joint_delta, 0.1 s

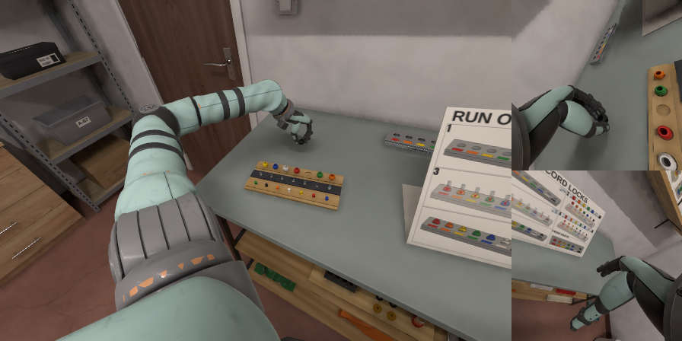R joints 108 83 -68 133 -128 100 -134, 428 -186 278, 0 0 -100, 100 0 0, 81, tips 13 -10 103, 18 89 104, 3 90 105. L joints -1 89 3 90 108 -55 9, 461 551 81, 0 -1 -100, -100 7 0, 12, tips 12 -26 105, 21 -52 106, 5 -51 105. Torso joints 225. Base. Head 62 39. Camera 108 77 514, 26 68 -68, 88 -46 -13

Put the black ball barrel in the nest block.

L500500500501499501500488t500498500i500502499m500500500 B500501498 E500500
